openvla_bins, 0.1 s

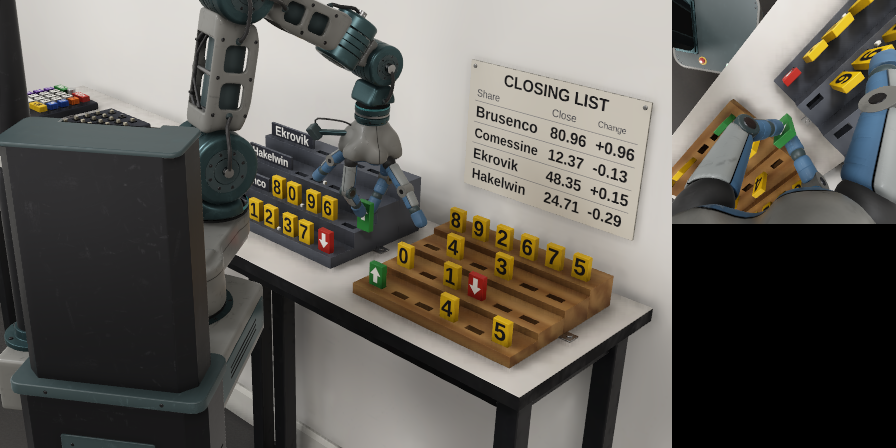R 54 -33 1737, -4 90 44, 71 -28 64, 8, tips 0 -14 158, 124 0 138, 0 12 159, -124 0 138. Base. Camera 764, 1 -91 -41

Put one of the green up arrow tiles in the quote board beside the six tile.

122 123 138 128 128 128 0 128 128 128 128 128 128 128 128 128 128 128 128 128 128 128
